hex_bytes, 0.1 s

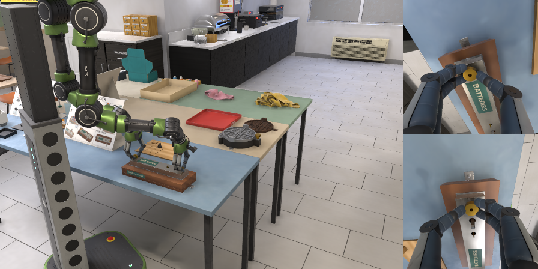R -109 810 1470, -2 100 -1, -49 -1 -87, 15, tips 0 -17 144, 12 15 146, -12 15 146. L -352 812 1608, -1 100 0, 80 1 60, 15, tips 0 17 144, 12 -16 145, -12 -14 146. Base. Camera 902, -1 40 92, 100 2 0

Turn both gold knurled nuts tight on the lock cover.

8027FE80C7F780E9EEFFC8007EF7FF8008008008008008008008008007FC8029EBFF5800800800800800800800800800800800800
